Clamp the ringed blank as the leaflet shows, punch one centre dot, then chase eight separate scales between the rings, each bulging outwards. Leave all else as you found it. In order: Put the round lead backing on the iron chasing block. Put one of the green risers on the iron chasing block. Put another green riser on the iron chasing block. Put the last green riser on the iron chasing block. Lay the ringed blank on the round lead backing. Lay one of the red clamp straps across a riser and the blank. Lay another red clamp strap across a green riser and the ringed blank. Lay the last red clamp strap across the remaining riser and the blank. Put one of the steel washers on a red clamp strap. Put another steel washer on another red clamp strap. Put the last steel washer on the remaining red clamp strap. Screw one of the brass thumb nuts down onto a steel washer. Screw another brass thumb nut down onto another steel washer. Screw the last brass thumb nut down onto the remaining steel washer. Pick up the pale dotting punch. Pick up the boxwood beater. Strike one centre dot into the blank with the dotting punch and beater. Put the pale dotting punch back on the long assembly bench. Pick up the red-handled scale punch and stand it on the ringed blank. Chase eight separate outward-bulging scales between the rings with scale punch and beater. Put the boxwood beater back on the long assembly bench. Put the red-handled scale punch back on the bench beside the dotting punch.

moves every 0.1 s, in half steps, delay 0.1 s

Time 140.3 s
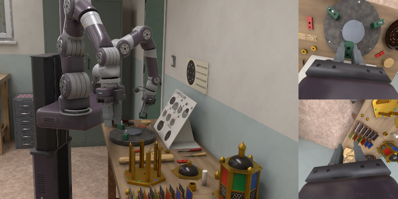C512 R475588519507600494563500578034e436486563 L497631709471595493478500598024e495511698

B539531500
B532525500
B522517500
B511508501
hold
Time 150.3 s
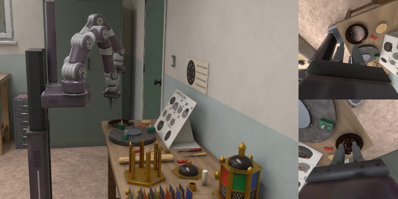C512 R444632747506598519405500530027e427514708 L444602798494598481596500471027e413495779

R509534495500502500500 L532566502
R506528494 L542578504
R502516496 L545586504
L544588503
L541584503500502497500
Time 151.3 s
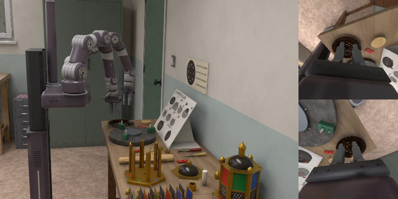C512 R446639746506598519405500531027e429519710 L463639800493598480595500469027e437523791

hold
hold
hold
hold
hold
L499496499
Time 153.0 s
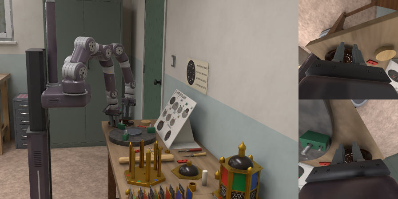C512 R446664747506598519405500531027e431543713 L464662799493598481595500469027e444544794

R501520507 L495518489
R504506513 L495504483
R499502499 L500494503
hold
hold
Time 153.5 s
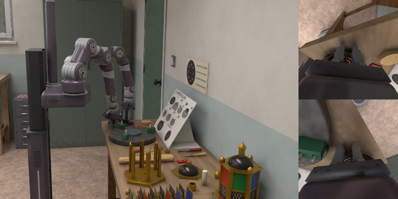C512 R446667747506598519405500531027e431546713 L463665798494598481595500470027e444545794

hold
L499498496
R500498500 L497498494
R501498507 L495498489
R504498513 L495500483
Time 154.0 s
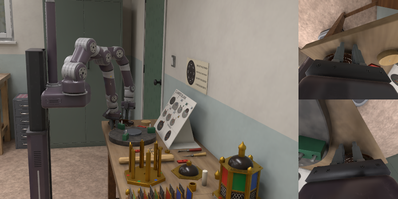C512 R447667747506598519405500531027e431546714 L463665798494598481595500470027e444545794

R504498516 L495500480
R503498511 L495500483
R503498511
R504498510501500499500
hold
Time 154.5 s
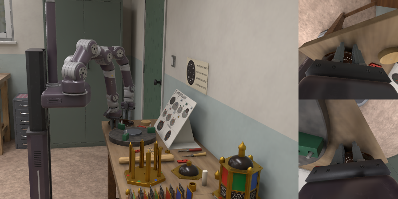C512 R447667749506598518405500531027e432545717 L463666796495598482595499469027e444544792

hold
hold
R505472511 L490476487
R504446513 L491450484
R505426514 L492432486
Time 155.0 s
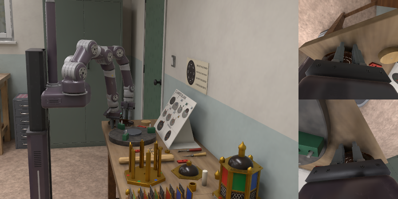C512 R447664749505598517405500531027e432540717 L463662796495598483595499469027e443539792

R505418514 L489426486
R507414513 L489422486
R508418509 L492424483496498504500
R517428489504496499500 L497434465496494504500
R529442467504490499500 L500450445496488504500
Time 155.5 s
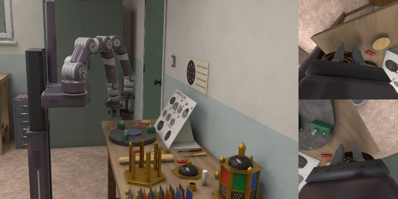C512 R447645748505598517405500530027e432522712 L463642795495598483595499470027e438523787

R540464449506486497500 L502472426496484504500
R546484438504484496500 L504490417494482503500
R547492436503484497500 L504498414494480503500
R550494436503482497500 L504500414494480503500
R550494436504482496500 L505502412494480503500
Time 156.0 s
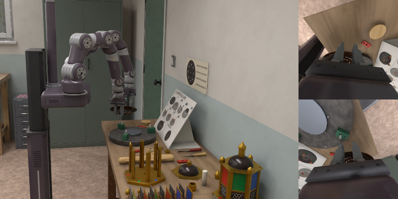C512 R456639730501598518401498516028e436520695 L466637779498598483599499483027e440518776

R547494436504484496500 L505502410494480503500
R546494435503484494500 L504500408494480503500
R547494436502482496500 L505498407494480503500
R546494438503482497500 L507500408494480503500
R547496439503482497500 L508500410493480501500
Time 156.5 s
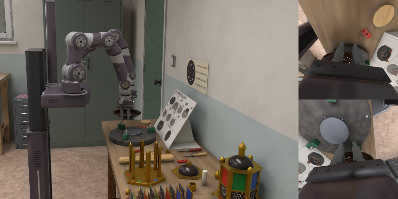C512 R466639712499598518400498501028e440521683 L468637761500598483600500498028e442517766

R545496440502484496500 L508498407493480501500
R543498440502484496500 L508498407493480501500
R541500442503484497500 L510500408493480501500
R537506446503484497500 L511506413493482501500
R525522465503490497500 L509520431493488501500
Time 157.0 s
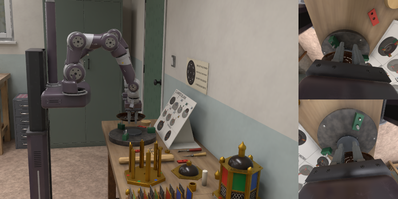C512 R479639691496598518402499482028e447524669 L471638739504598483599499517028e444517749

R512538489501496499500 L507534455494494500500
R501544504 L505540473
R498538513 L505534482
R495522515504502499500 L502518484
L502504484
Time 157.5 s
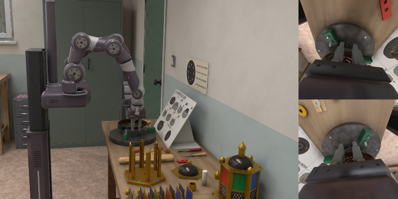C512 R482649686495598517403499478028e452531668 L472647734504599483598500521028e448525746

hold
hold
hold
R495510513 L505508485
R497520511 L503518486
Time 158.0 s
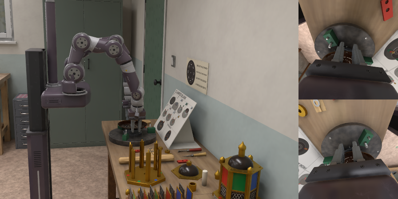C512 R482649686496598517403500478028e452532668 L472648734504598483598499521028e448526746

R497520511 L503518486
R497516511 L503512486
R495514513 L503510486
R495512513 L502510487
R495512513 L502512487
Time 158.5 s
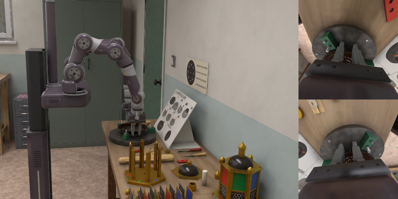C512 R482654685496598518402500478028e453536669 L472653734504598483598500521028e449530746

R495512513 L503510486
R495508513 L503506486
hold
hold
R499500499 L499498499
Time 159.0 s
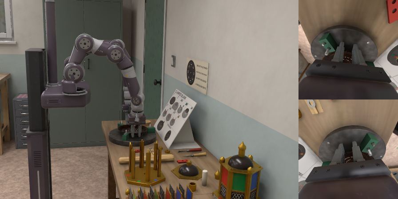C512 R482656685496598518403500478028e454537669 L472655734504598483598500521028e449532746

R502494487 L496490507
R502472484 L494466511
R499446487 L494440508
R497420491 L497416506
R496402493500504500500 L500406508501496501508
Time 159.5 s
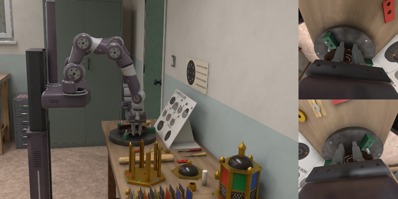C512 R483648683496598519402500479027e450529666 L471646735504598481598500521027e445522748

R493396481499518501500 L516432532506476506500
R487400466496538504500 L537468559510456507500
R482418446493558507500 L549506578512442510500
R478432433491572508500e464434474 L554530584515436510500e519518517
R474438426493578507500 L553542582515436510500
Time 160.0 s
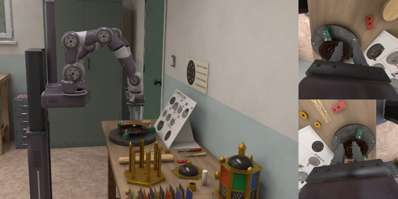C512 R480624674500599517401498511027e438509660 L479636748504599489585503552035e447518754

R469438424493580507500 L547540576514440509500
R469438424493580507500 L535530560511454506500
R471438423493582507500 L524520543510468502500
R471440423493582504500 L512510524506482500500
R472440424494580503500
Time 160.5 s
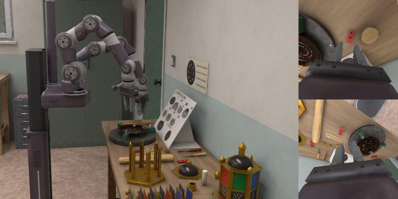C512 R474607654505599510435496576027e423497655 L490645763500600499557501582035e453529760

R472438424496580501500
R472438424496580501500
R472442427496578498500
R474444431496574498500
R479456446497560500500
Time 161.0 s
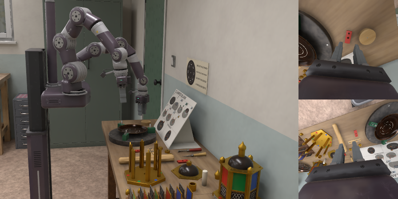C512 R467592634510599502501498600027e411489655 L490645763500600499556501583035e453529760

R484470460497542500500
R491484479497522500500
hold
hold
hold
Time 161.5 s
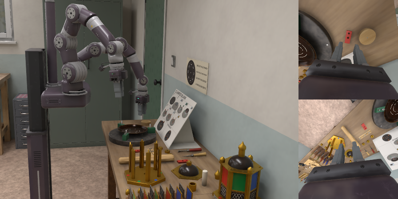C512 R464586628510599498527500596027e409488655 L490645763500600500556500583035e453529760

hold
hold
R497498503
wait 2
R497498500
hold
L497502500
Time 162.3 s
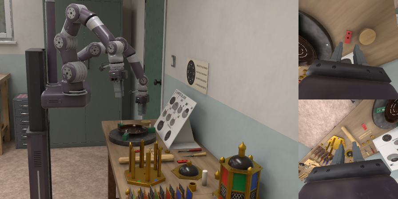C512 R464586628510599497527500596027e408488655 L490645763500600500556500583035e453529760

L497518500
L497538500
L499558499
L500568497
L500566500
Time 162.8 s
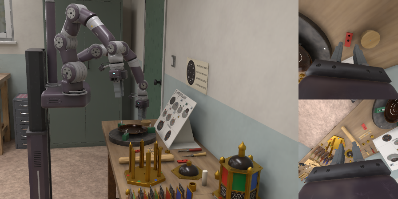C512 R464586628510599497527500596027e409488655 L490657763499600500556501583035e456539760

L499554501501500499500
L497542500
L499532499
L499518499
hold
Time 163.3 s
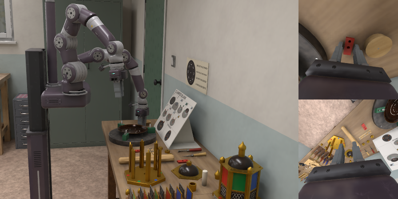C512 R464586628510599497527500596027e408488655 L490667763500600500556500583035e458548760

L499500501500500500465
hold
hold
hold
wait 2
L499478501
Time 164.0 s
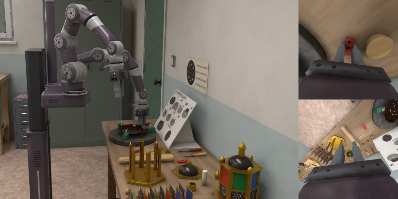C512 R464586628510599497527500596027e409488655 L490667763499600500556500583024e458548760

L496454496
L484440477500504500500
L467438457500508500500
L456442439500510500500
L451448431499512501500
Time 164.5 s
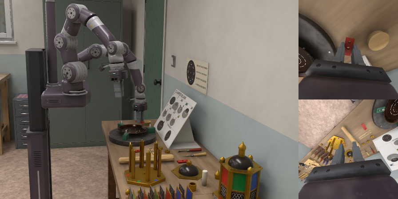C512 R464586628510599497527500596027e408488655 L485654755500600501559499580024e455533754

L450452427499514501500
L450454427499514501500
L450454427499512501500
L448452425499512501500
L450456429499512501500
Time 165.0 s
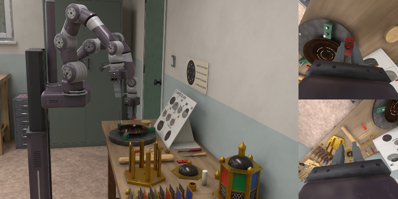C512 R464586628510599497527500596027e409488655 L471641735500600500569499573024e446519740

L455460438499512501500
L465468451499510501500
L475478465499506501500
L486488483
hold
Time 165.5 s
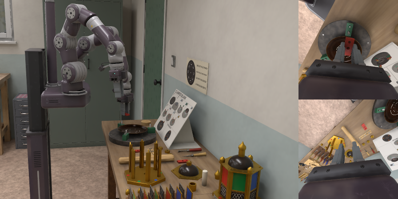C512 R464586628510599497527500596027e409488655 L463634724500600500574500568024e439512732

hold
hold
hold
L488512511500502500500
L478528521
L475536523
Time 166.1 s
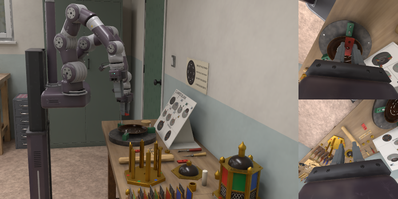C512 R464586628510599497527500596027e409488655 L462636725500600500574500567024e440514733

L477534522
L484530515
L493524507
L496518501
L497514500
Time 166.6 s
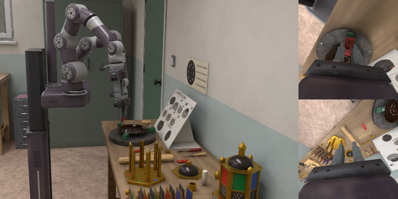C512 R464586628510599497527500596027e409488655 L459645729499600500574500567024e444520734

L499512501
L499512501
hold
hold
L497498500
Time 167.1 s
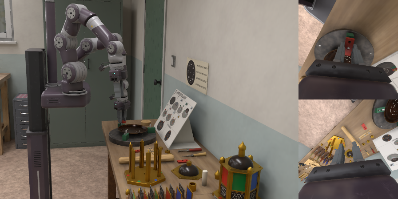C512 R464586628510599497527500596027e409488655 L459648729500600500574500567024e445522733

hold
R500502503500498500508 L499500501
R505520511500494503500e524496491 L499508501e500502503
R515542522500488503500e521498491 L497516500e513516496
R526566533500482503500 L499518501
R533582540500478503500 L499516501500500500510
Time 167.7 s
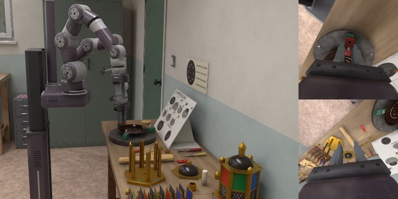C512 R468595632508600498519501598035e416490653 L458651729500600500574500567024e447525733

R534590545501476504500 L497508500
R533590546500476503500 L497498500
R533588546500474503500 L499478501
R534590548501474501500 L497452506500498500500
R534590548501474501500 L487434524500486500500
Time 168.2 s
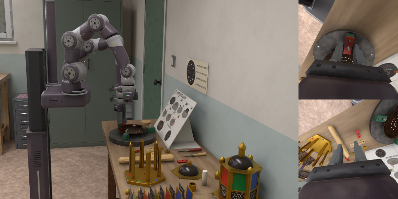C512 R476617642503600499498501600035e435499651 L459649729500600500574500567034e447524733

R533588546500476503500 L476428545500474497500
R533588546500476503500 L467432564500462497500
R529580542501478501500 L463440574500456497500
R523562533501482501500 L461440578500454497500
R516544523500488500500 L460440580501452499500
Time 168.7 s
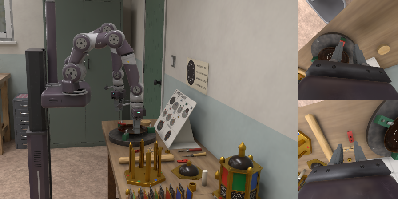C512 R485641653499600500478500597035e456517655 L452631743503600500551499586034e436508744

R508520512500494497500 L460440580501452499500
R503504503 L460440580500454497500
L460440580500454497500
L460440580501452499500
Re534488498 L458442581501452499500e412468520
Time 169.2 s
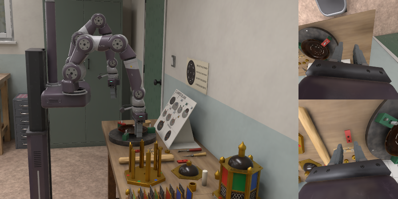C512 R487645656500600500474500596035e460523656 L441614766506600501505498600034e414491759

L460440582501454499500e411476510
R497500500 L460440580501454499500
L457440579501452499500
L457440579501452499500
L458442578501452499500
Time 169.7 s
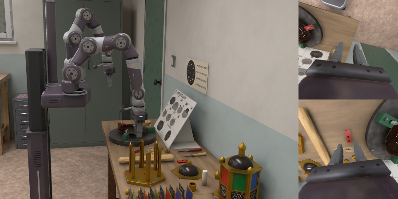C512 R487645656500600500474500596035e464521656 L431599787508600503463500593034e394485760

L460442577503454500500
L463446571503458500500
L469458557500466500500
L478472538500476500500
L487486521
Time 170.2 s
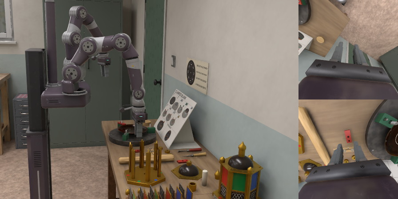C512 R487645656500600500474500596035e464521656 L423587803508600505435501576034e388483758

hold
L497498500
hold
R499502499
R499518499
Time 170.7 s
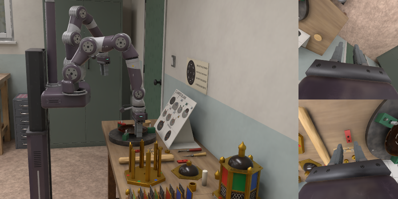C512 R487645656500600500474500596035e464522656 L423586804507600506434500575034e387483758

R499538499
R500556500500498500500
R500568500
R499566499
R497556500
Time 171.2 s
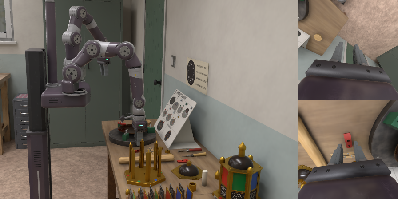C512 R487660655499600500473500596035e470535656 L423586804507600506434500575034e387483758

R497544500
R497532500
R499516499
hold
hold
